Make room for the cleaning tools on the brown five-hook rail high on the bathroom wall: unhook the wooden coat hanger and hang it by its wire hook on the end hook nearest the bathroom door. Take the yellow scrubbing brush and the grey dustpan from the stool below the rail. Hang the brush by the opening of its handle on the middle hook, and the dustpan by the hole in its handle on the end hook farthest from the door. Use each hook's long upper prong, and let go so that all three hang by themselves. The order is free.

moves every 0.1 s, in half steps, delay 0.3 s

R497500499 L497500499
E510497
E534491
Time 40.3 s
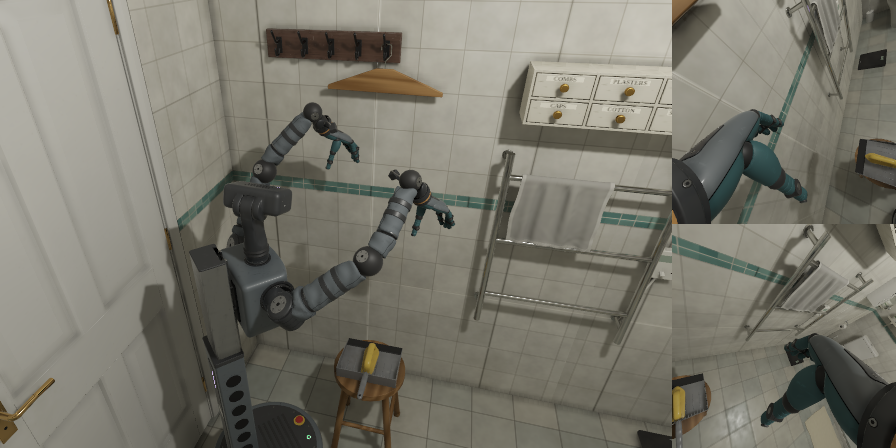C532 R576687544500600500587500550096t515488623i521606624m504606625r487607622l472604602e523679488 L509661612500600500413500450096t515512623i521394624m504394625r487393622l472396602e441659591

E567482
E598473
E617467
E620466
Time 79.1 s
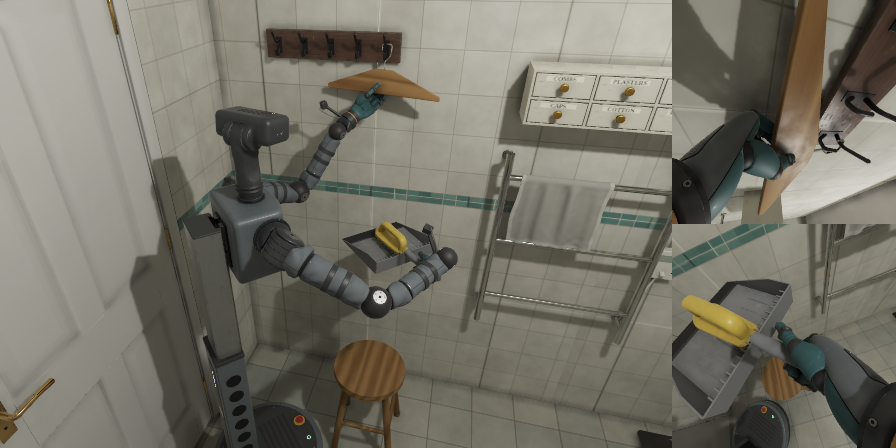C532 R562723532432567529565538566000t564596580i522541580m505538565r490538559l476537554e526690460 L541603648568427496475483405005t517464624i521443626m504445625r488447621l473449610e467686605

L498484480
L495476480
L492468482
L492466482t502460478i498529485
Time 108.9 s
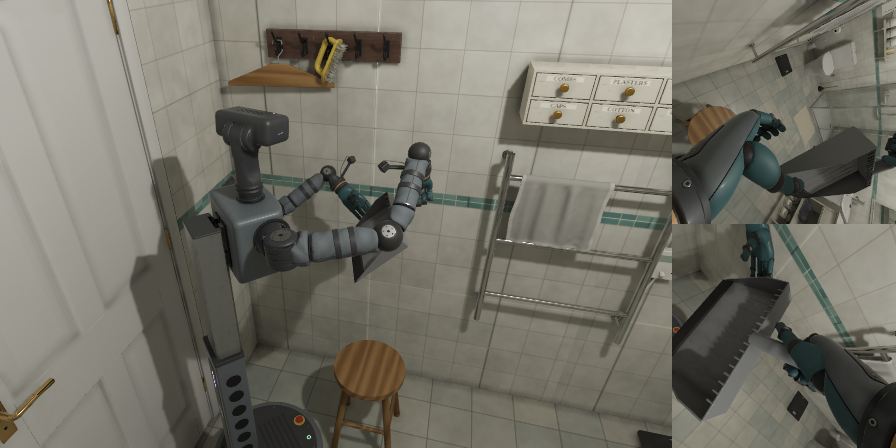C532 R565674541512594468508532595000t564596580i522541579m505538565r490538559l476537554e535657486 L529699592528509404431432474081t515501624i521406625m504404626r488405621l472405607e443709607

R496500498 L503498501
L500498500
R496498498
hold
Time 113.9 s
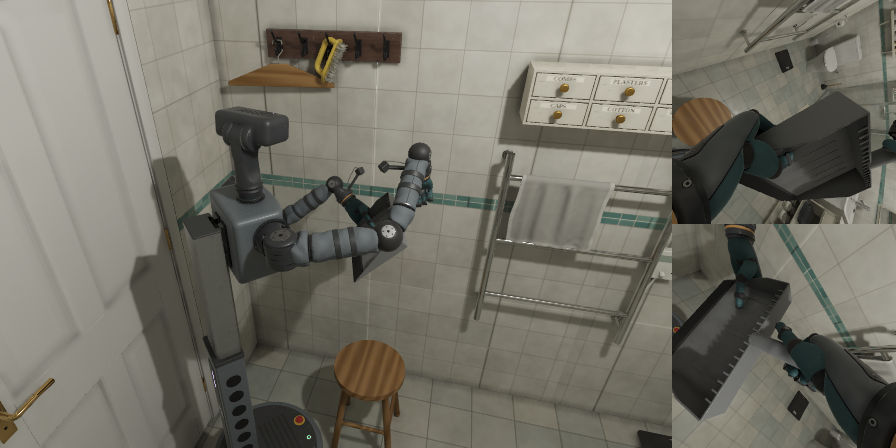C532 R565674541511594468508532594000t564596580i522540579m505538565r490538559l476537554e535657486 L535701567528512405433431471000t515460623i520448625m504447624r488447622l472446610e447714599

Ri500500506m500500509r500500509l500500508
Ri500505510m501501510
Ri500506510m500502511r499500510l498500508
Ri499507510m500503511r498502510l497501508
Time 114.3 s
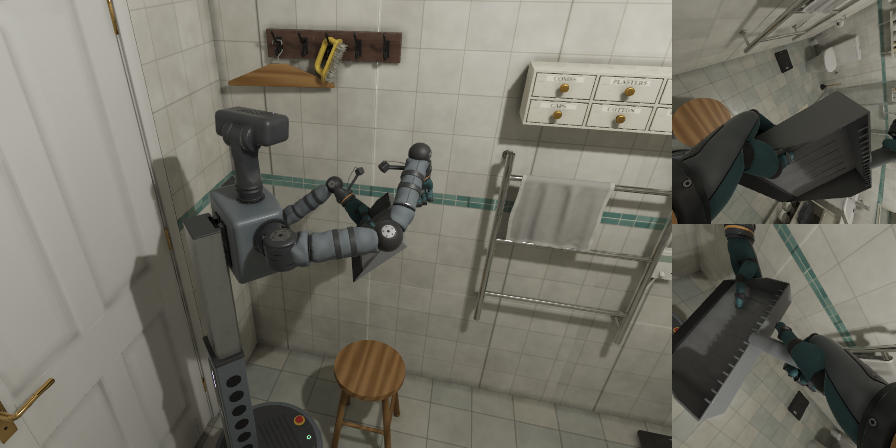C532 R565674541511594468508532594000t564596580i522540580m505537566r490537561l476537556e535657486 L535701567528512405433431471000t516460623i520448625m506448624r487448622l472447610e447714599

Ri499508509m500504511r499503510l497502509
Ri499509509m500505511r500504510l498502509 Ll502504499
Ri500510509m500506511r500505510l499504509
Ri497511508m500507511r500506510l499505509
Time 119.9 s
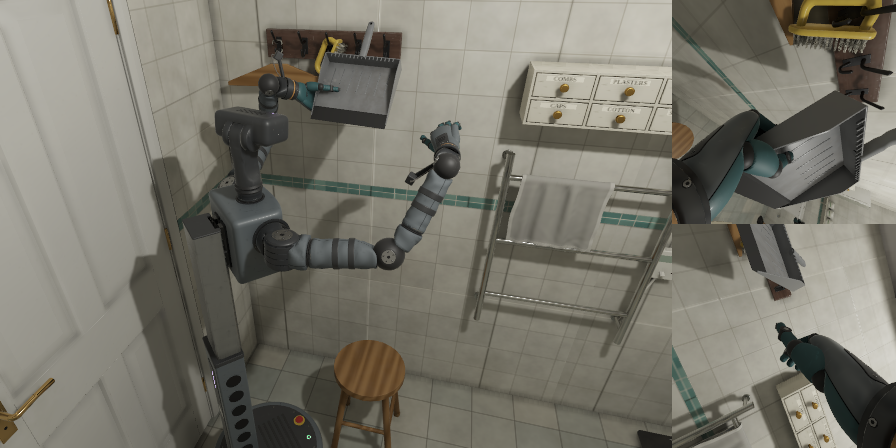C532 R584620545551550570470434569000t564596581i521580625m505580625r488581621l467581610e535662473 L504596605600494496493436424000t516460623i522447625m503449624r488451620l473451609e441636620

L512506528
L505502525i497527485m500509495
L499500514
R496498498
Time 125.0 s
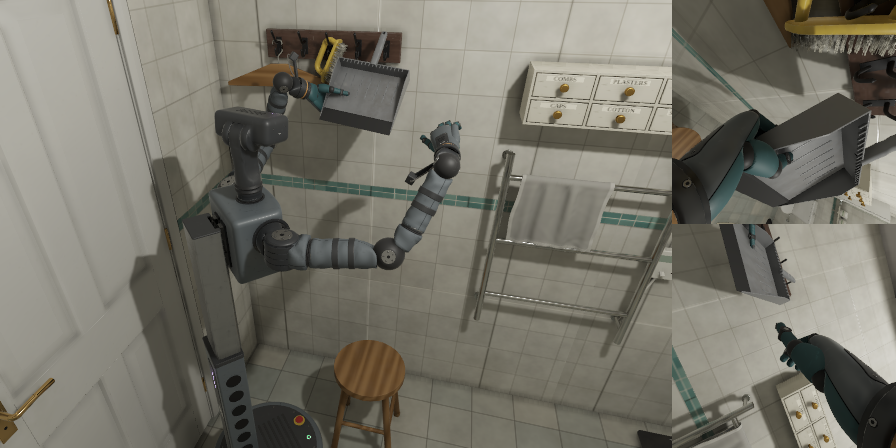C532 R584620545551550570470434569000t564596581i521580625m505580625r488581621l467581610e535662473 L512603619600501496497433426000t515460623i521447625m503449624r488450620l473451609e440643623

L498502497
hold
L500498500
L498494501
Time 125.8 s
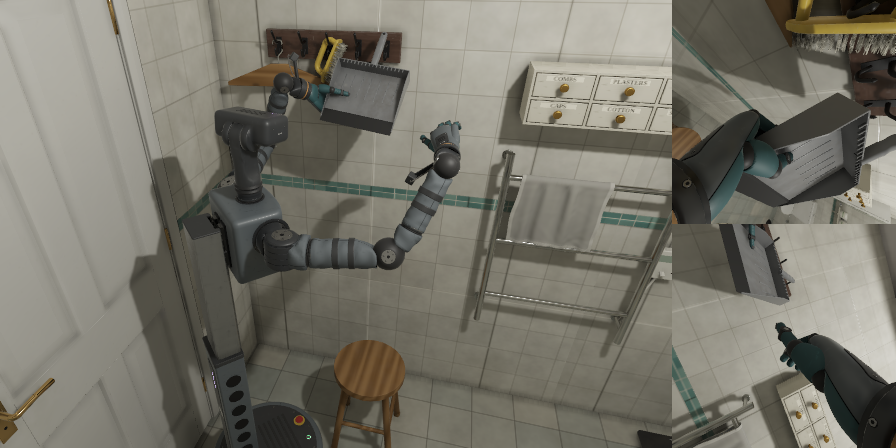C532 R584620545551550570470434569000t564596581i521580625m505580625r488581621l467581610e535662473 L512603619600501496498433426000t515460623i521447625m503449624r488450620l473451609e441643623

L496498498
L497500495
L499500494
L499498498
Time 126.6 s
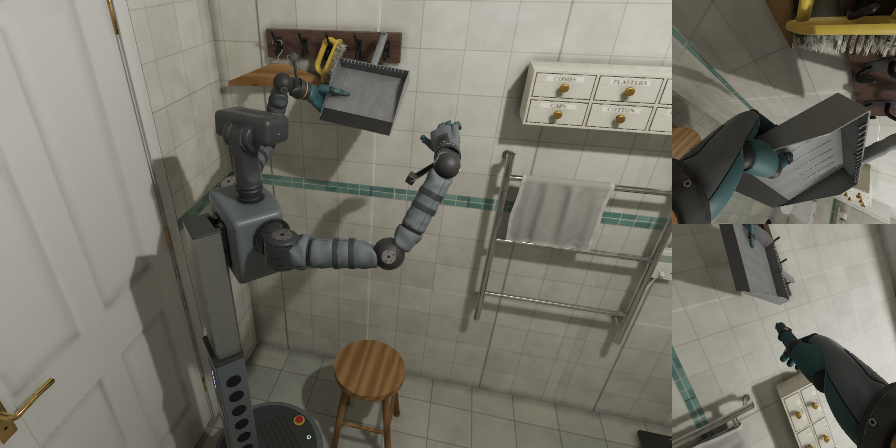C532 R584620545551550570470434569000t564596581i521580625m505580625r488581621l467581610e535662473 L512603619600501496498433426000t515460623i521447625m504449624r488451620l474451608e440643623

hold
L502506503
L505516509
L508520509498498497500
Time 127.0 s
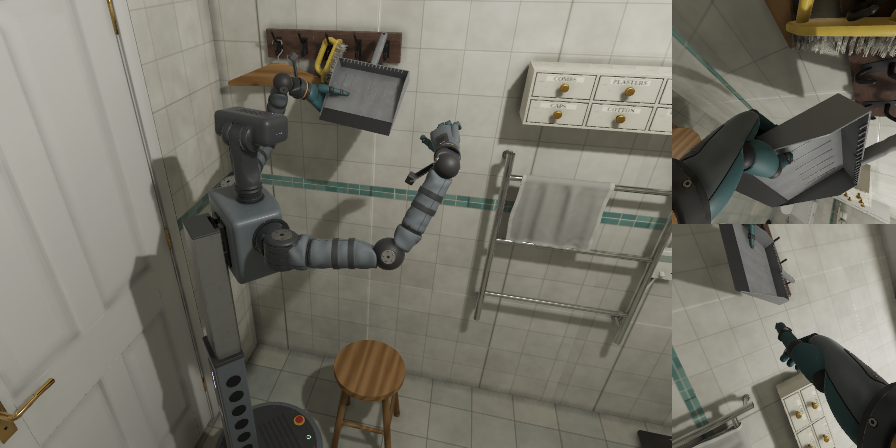C532 R584620545551550570470434569000t564596581i521580625m505580625r488581621l467581610e535662473 L512603619600501496498433426000t515460623i521447625m504449624r488450620l473451608e440643623

L508520509498496497500
L509520507500496496500e494516506
L509518507500496496500
L505514509501498497500
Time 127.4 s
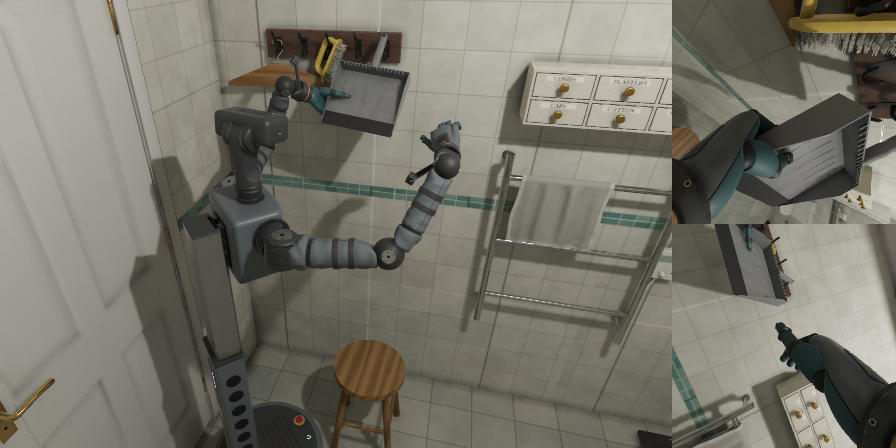C532 R584620545551550570470434569000t564596581i521580625m505580625r488581621l467581610e535662473 L513606621600500497497433426000t515460623i521447625m504449624r488450621l473451608e440646624

L502512511503498498500
L502512511504498500500
L502514511504498500500
L502510511
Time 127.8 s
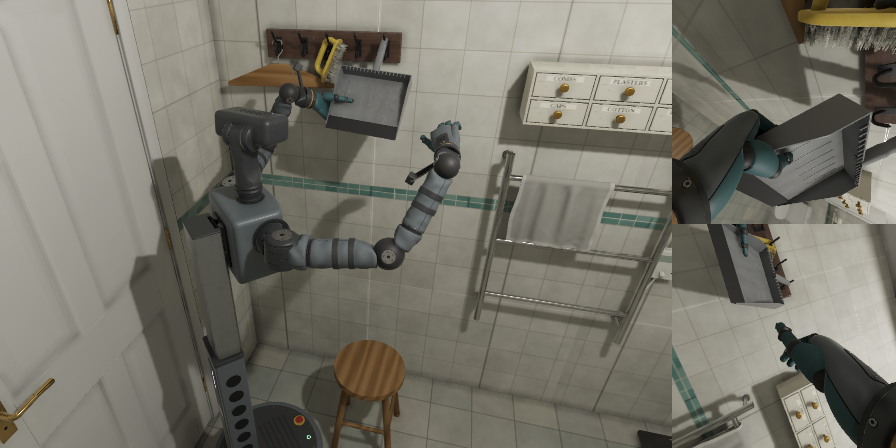C532 R584620545551550570470434569000t564596581i521580625m505580625r488581621l467581610e535662473 L515610623600497499498433426000t515460623i521447625m504449624r488450621l473450608e438649625

L499508510
hold
hold
L497500502499500498500m501506498
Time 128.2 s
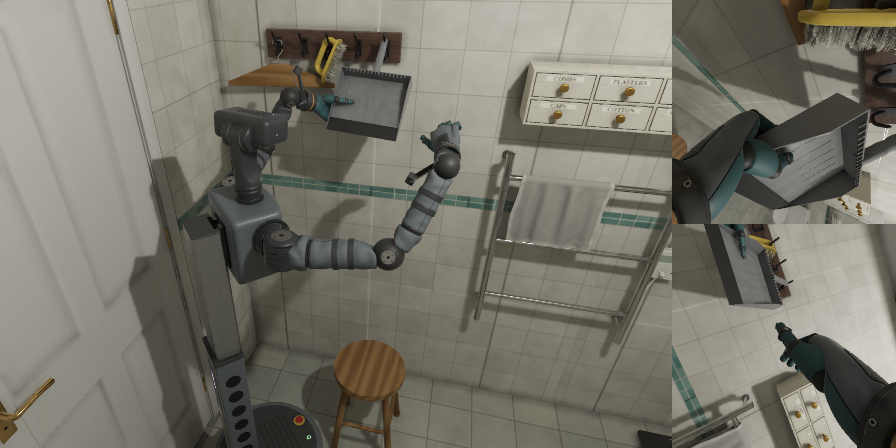C532 R584620544551550570470434569000t564596581i521580625m505580625r488581621l467581610e535662473 L516611624600496499497436423000t515461623i521448625m504449624r488451620l473451608e437651626

hold
hold
hold
L496498500
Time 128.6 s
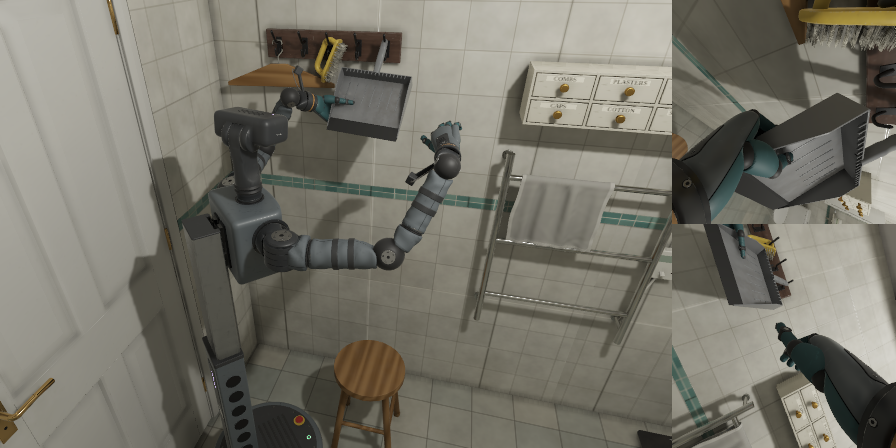C532 R584620544551550570470434569000t564596581i521580625m505580625r488581621l467581610e535662473 L516612624600496499496436424000t515461623i521448625m504449624r488451620l473451608e437652626

hold
hold
hold
Lt500467483i497528483m500507496
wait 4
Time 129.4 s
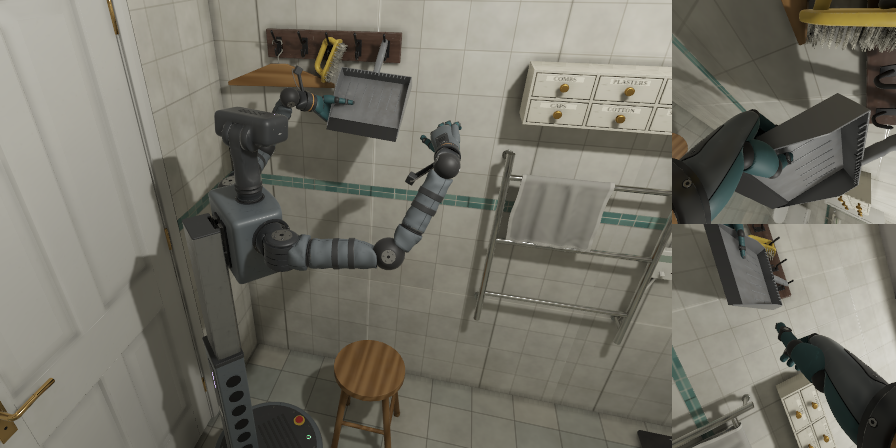C532 R584620545551550570470434569000t564596581i521580625m505580625r488581621l467581610e535662473 L516612624600496499497436424000t515461623i521448625m504449625r488451620l473451608e437651626

hold
Lt499478490i498519490m501504498r501502499
Lt500495498i500505498m500501499r500501500
Lt500501500i500499500m500499500r500499500l500499500
Lt500501500i499499500m500499500r500499500l500498500
Lt500502500i499499500m500498500r500498500l499498500
L498500497t500502500i500498500m500498500r500498500l500497500
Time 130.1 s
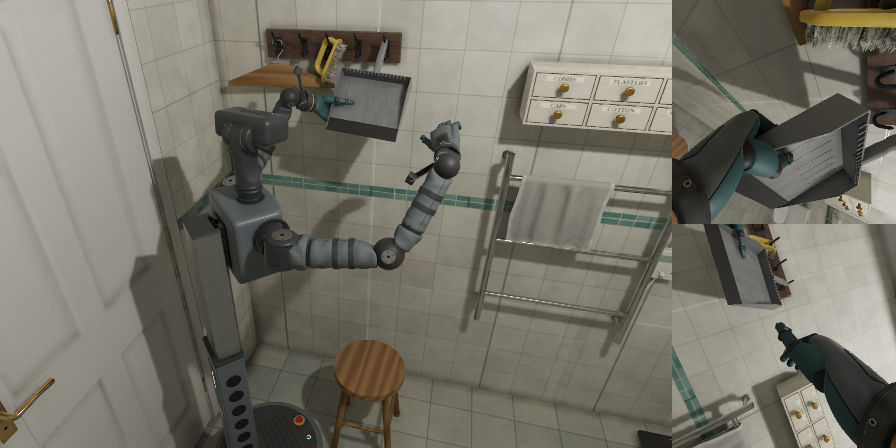C532 R584620545551550570470434569000t564596581i521580625m505580625r488581621l467581610e535662473 L516612625600496499497436424000t515461623i522447625m504449625r488451621l473451608e437651626

L498500497t500507500i500494499m500491499r500492500l499493500
Lt500514500i500486499m500488499r499485501l499487501
Lt500518500i500480498m500481499r499479500l499482502
Lt500518501i500476498m500481501r500480500l500477501
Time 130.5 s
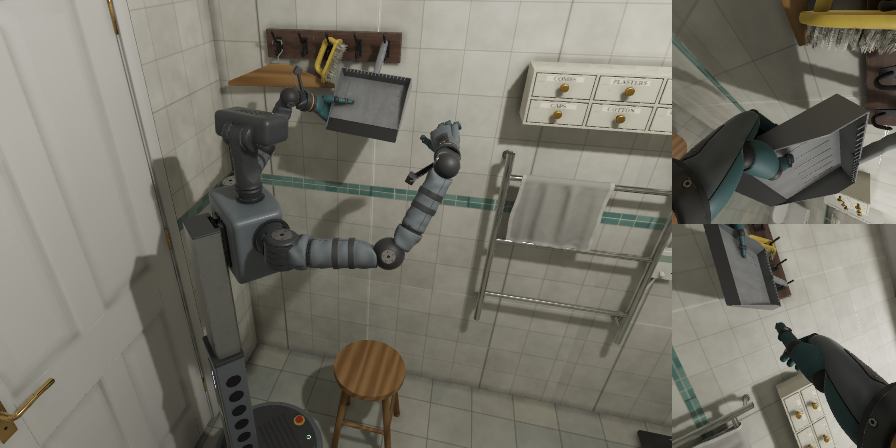C532 R584620545551550570470434569000t564596581i521580625m505580625r488581621l467581610e535662473 L516612625600495499497436424004t515464623i521444626m503446625r488448621l472449608e437651626

Lt500511501i500486500m501485501l501482500
Li500496501m501493501r501492500l501488499
Ll501495500
Li500503501r500498500
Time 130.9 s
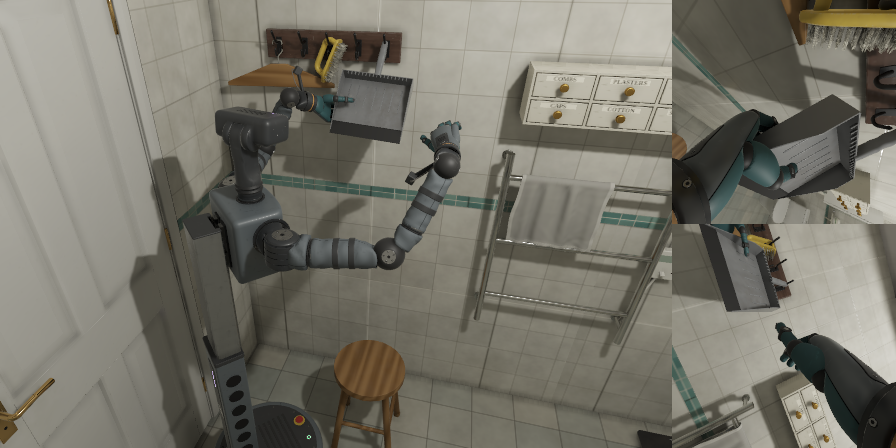C532 R584620545551550570470434569000t564596581i521580625m505580625r488581621l467581610e535662473 L516612624600495499496436424041t515481624i521423624m503427624r487427621l471429610e437652626

hold
hold
hold
hold
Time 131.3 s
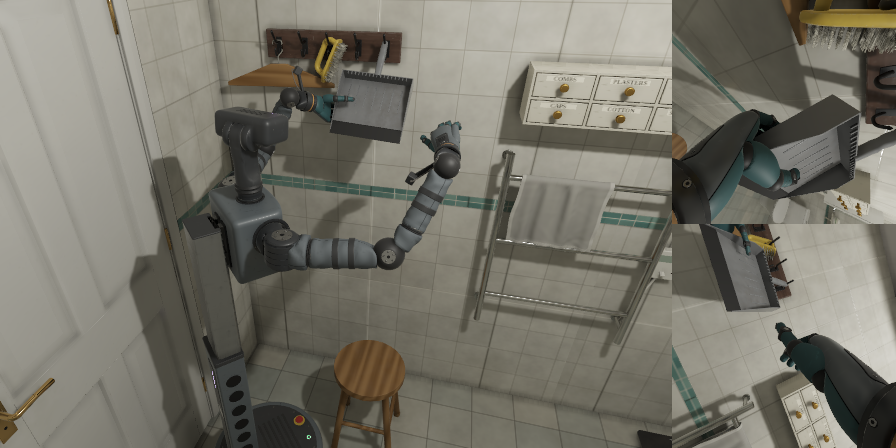C532 R584620545551550570470434569000t564596581i521580625m505580625r488581621l467581610e535662473 L516612624600495499497435424052t515487625i521420625m504419625r488419621l473417609e437652626

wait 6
L490500499501500502500
L467504503
L445506505
L435504504
L434504502
L438506502
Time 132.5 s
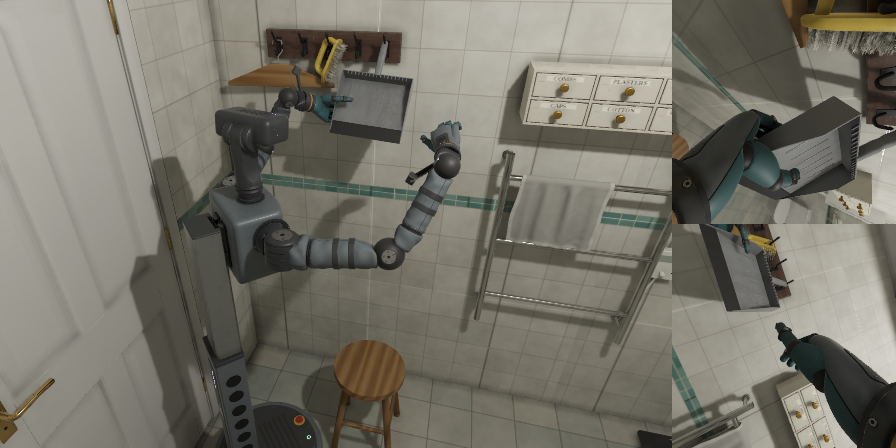C532 R584620545551550570470434569000t564596581i521580625m505580625r488581621l467581610e535662473 L513612625600496499497436423052t515487625i521420625m504419625r488419621l473417609e435652627

L447512505502496503500
L458530515510488508500
L468546524514480512500
L474554531517478513500
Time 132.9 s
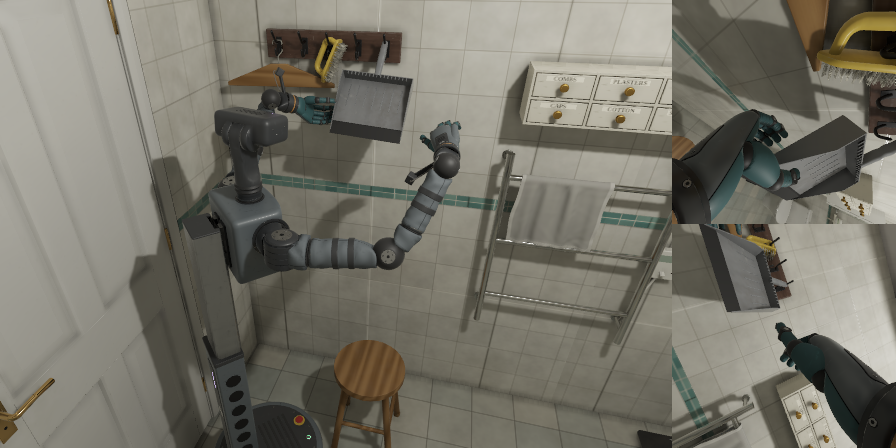C532 R583620545551550570470434569000t564596581i521580625m505580625r488581621l467581610e535662473 L498614626600496500498436423052t515487625i521420625m504419625r488419621l473417609e422655628

L478558534519478512500
L476560535519476512500
L476560535517476513500
L478560534517476513500
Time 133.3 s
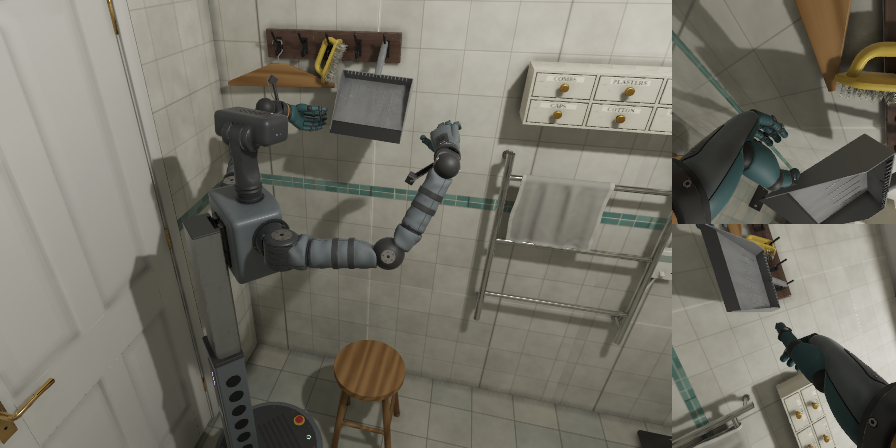C532 R584620545551550570470434569000t564596581i521580625m505580625r488581621l467581610e535662473 L492623632599504512512444418052t515487625i521420625m504420625r488419621l473417609e414658628

L481552527516480511500
L489528513509490507500
hold
hold
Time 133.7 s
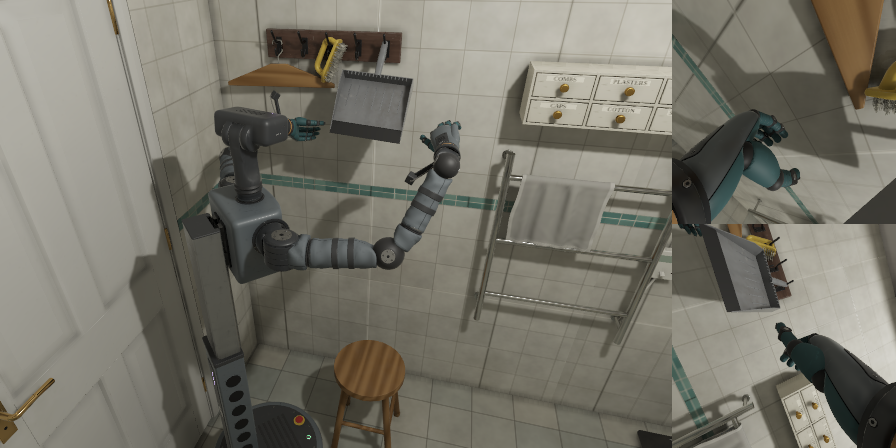C532 R584620545551550570470434569000t564596581i521580625m505580625r488581621l467581610e535662473 L487637641594510531532458415052t515487625i521420625m504420625r488419621l473417609e404662627

hold
hold
hold
hold
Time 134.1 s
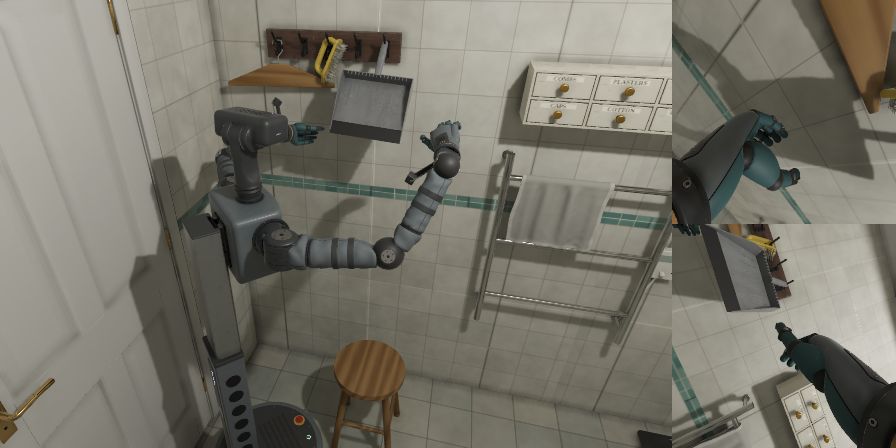C532 R584620545551550570470434569000t564596581i521580625m505580625r488581621l467581610e535662473 L486641643593512536537462415052t515487625i521420625m504420625r488419621l473417609e402663626

hold
hold
hold
hold
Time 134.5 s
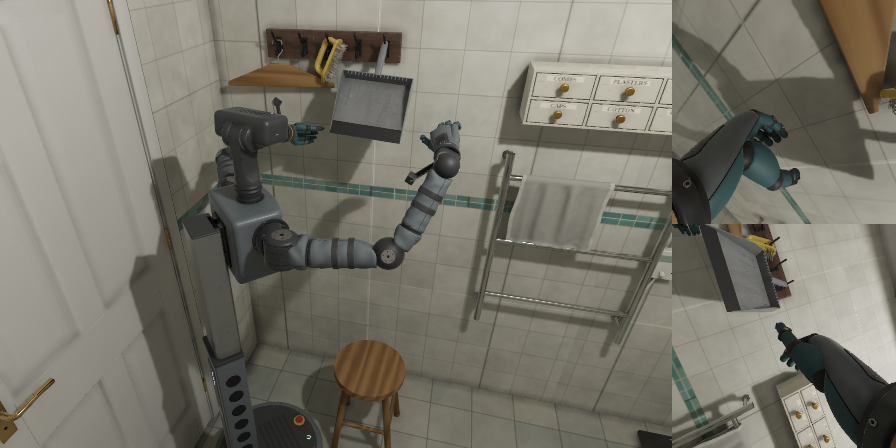C532 R584620545551550570470434569000t564596581i521580625m505580625r488581621l467581610e535662473 L486641643593512536537462415052t515487625i521420625m504420625r488419621l473417609e402663626

hold
hold
hold
hold
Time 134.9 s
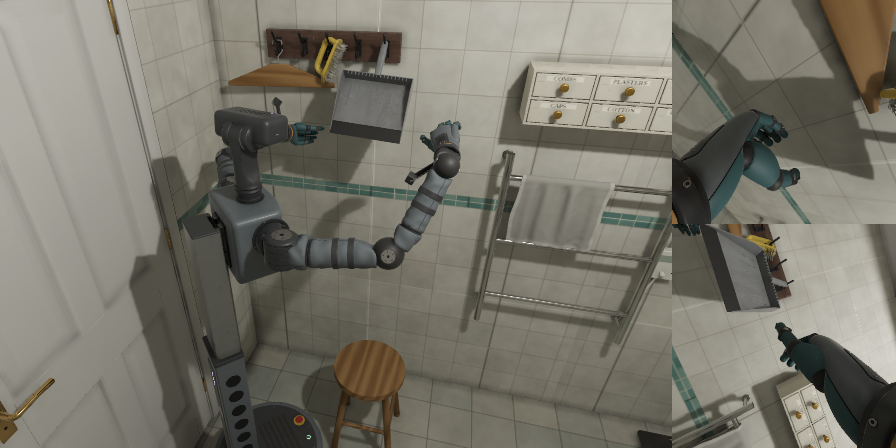C532 R584620545551550570470434569000t564596581i521580625m505580625r488581621l467581610e535662473 L486641643593512536537462415052t515487625i521420625m504420625r488419621l473417609e402663626

done
